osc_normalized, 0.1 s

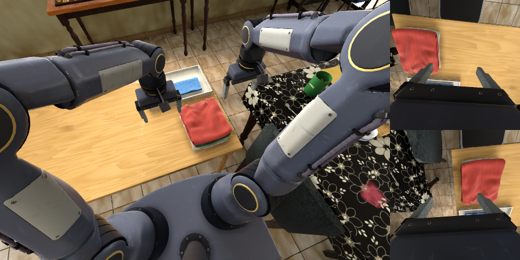R 393 -324 228, 1 0 -100, -1 100 0, 110. L 388 -28 229, 0 0 -100, -1 100 0, 108. Base. Camera 34 -23 726, 45 -16 -88, -33 -94 0

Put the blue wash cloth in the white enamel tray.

done
